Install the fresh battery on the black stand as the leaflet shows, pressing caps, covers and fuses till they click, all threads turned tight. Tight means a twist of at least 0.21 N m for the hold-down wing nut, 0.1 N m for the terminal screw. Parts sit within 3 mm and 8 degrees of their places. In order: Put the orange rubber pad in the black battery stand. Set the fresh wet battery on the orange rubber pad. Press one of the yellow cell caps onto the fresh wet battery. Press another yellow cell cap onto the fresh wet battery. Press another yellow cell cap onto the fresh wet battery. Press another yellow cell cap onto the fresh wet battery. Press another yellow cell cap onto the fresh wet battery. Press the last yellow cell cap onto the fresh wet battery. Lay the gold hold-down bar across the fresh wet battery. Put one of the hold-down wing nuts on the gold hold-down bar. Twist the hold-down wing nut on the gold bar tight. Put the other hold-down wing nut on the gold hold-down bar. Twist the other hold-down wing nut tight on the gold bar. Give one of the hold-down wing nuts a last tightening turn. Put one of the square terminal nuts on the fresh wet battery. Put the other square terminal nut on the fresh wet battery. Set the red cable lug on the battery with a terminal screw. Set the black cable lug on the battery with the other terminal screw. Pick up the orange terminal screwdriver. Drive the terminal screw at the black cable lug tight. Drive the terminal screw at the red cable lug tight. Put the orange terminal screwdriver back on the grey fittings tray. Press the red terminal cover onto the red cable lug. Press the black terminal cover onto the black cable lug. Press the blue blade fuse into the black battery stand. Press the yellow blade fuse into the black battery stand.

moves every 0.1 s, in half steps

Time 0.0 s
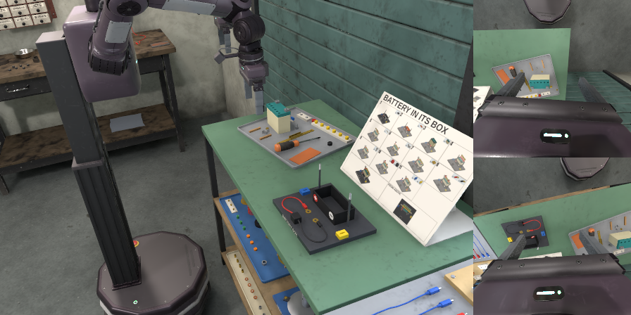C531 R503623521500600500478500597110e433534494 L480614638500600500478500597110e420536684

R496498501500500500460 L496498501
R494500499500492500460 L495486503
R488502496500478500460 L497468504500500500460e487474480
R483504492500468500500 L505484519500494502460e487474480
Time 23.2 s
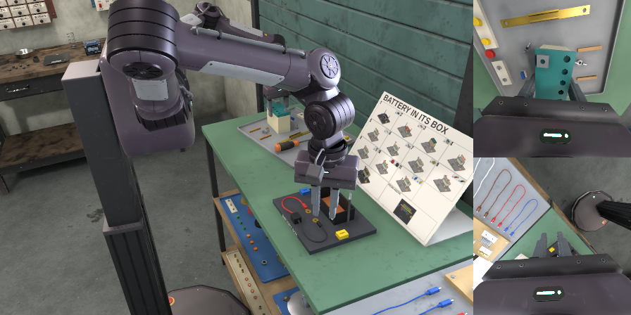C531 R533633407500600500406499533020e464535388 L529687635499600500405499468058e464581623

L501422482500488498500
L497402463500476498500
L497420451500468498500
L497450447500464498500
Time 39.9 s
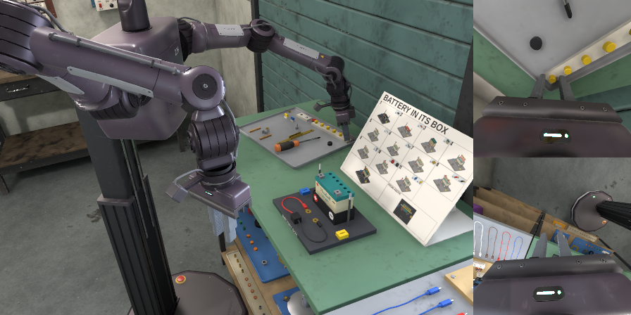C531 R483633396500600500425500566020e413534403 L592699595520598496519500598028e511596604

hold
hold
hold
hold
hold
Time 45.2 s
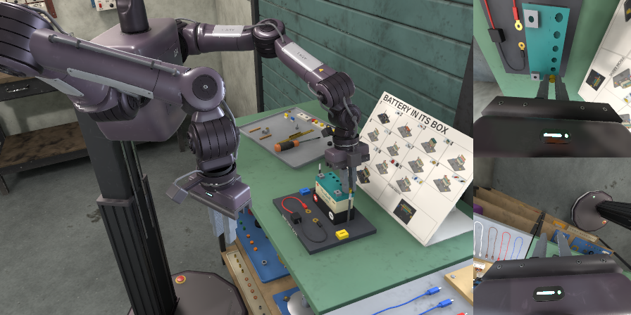C531 R484633395500600501425499566020e413535404 L565674478507598480595500533012e518583550

hold
hold
hold
L496498501500500500510
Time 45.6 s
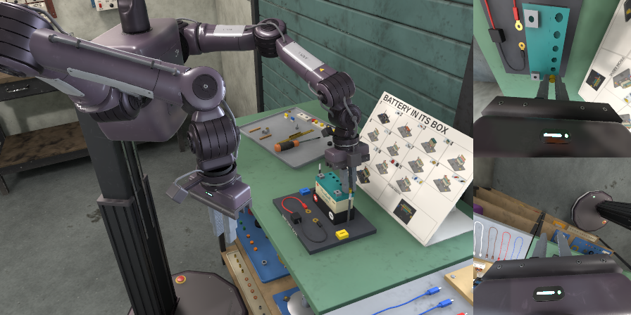C531 R483633395500600501425500566020e412535404 L565674478507598480595500533012e518583551

hold
hold
hold
hold
hold
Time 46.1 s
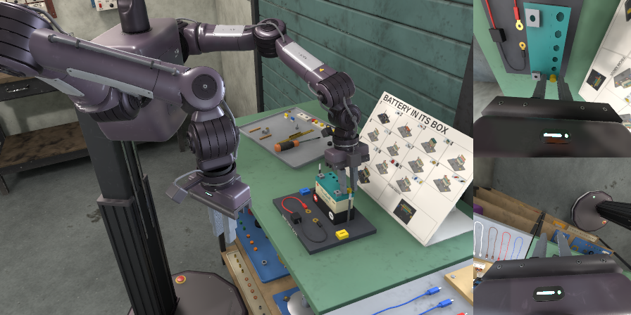C531 R483633395500600501425500566020e412535404 L564674478507598480595500533022e518583550

hold
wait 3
L497500508
hold
hold
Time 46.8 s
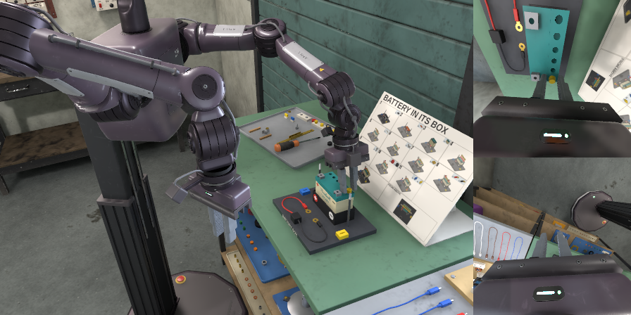C531 R483633395500600501425500566020e413535404 L565674479507598480595500533022e518583551

L498498502
hold
L497494504
L497478506
L498460512500498500505e503472507
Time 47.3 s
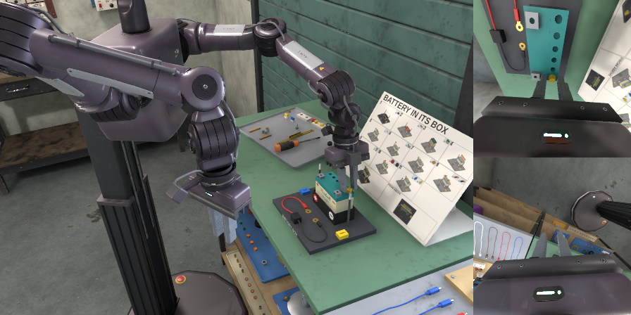C531 R483633395500600501425499566020e413535404 L565672479507598480595500533022e518582551

L502454541500490500500
L508462574500484500500
L511480596500480500500
L511496607500476500500
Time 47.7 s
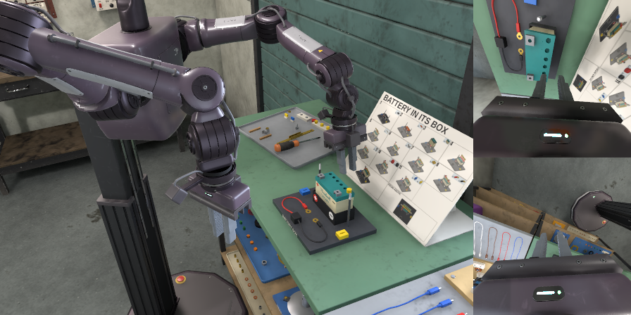C531 R483633395500600501425499566020e413534403 L566665492509598481590500543027e520576565

L511508607502474500500e499498577
L511516605502476500500
L510518602500476500500
L507522604500476500500
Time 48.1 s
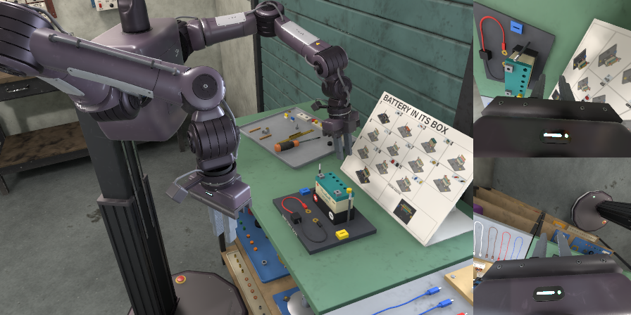C531 R483633395500600501425500566020e413535404 L569668515513598484581499559027e519577584

L507524606500476500500
L505522606500476500500e481508566
L503522604500476500500e477506561
Re508500497 L503524604500476500500e476508557
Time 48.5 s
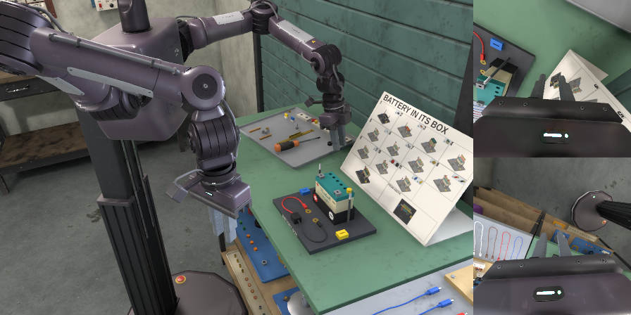C531 R483633396500600501425500566020e413535404 L571672535515598486570499571027e514579600

L503524604500476502500
L507522604498476500500
L511526605500476500500
L518522604500474500500
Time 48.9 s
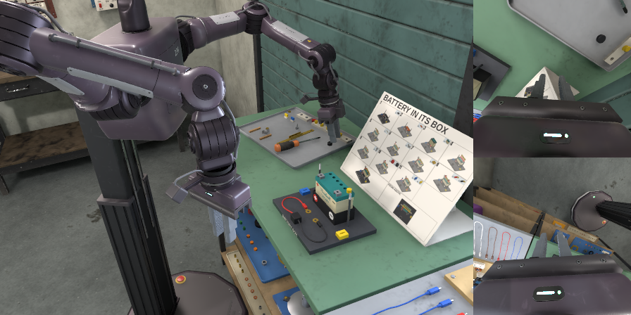C531 R483633396500600501425499566020e413535403 L573679560517598489554500584027e508582612

L524522600500474500500e487506522
L529522597500476500500
L535522598500476498500
L535524598500476498500
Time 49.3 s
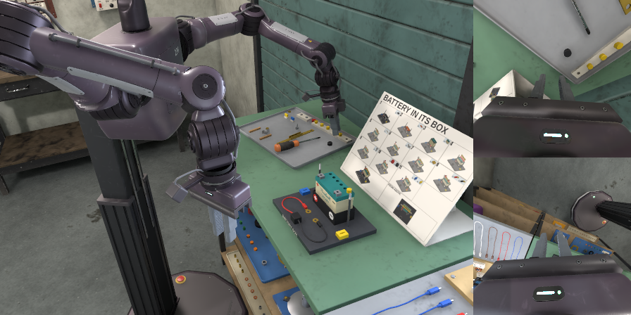C531 R483633396500600501425500566020e413535403 L579684582519598492537500593027e504584617

L533522596500476500500
L532520587500478500500
L525518568500482498500
L514514544502488498500
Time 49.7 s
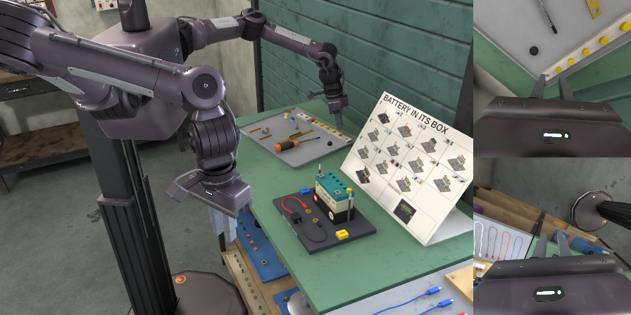C531 R484633396500600500425500566020e413535403 L586689601520598495521501598027e505588615

L505506521
hold
L498498500500500500500
hold
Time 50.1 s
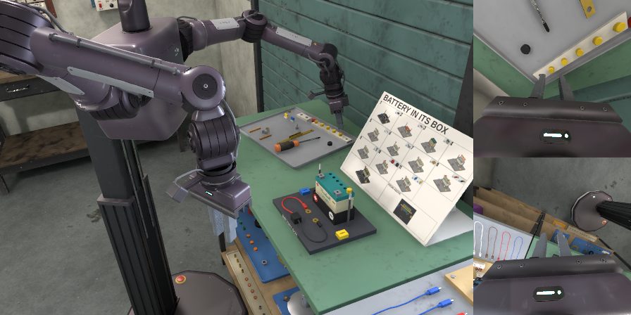C531 R483633396500600500425500566020e413535403 L587690603521598496519500598027e506589615

hold
hold
hold
L496498497
L497498495
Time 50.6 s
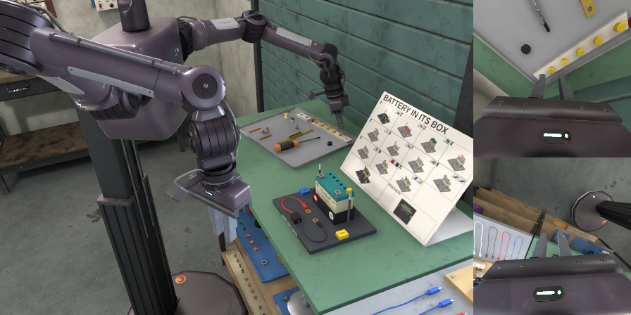C531 R483633396500600500425500566020e413535403 L587690603520598496519500598027e506589614

hold
hold
hold
L498516500
L498534500e513516480
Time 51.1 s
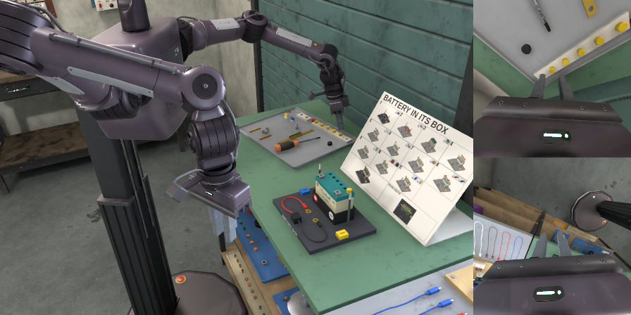C531 R483633396500600500425500566020e413535403 L587692603520598496519500598027e506590614

L498540500e513518478
L498532500
L496518499
L496504501
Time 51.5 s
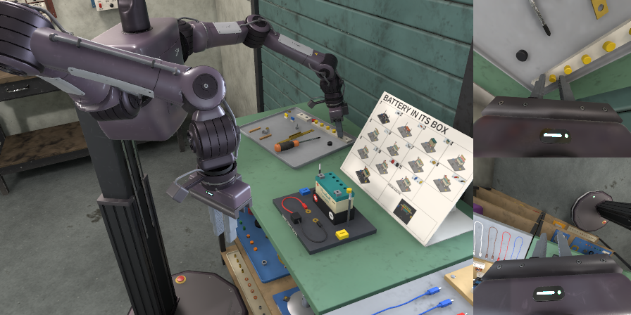C531 R484633396500600500425500566020e413535404 L587699603520598496519500598027e508593611

hold
L496498499500500500473
L498498500
hold
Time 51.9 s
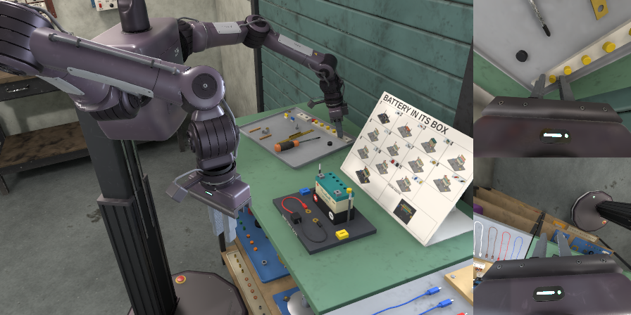C531 R483633396500600500425500566020e413535404 L587699603520598496519500598027e508593611

hold
hold
hold
hold
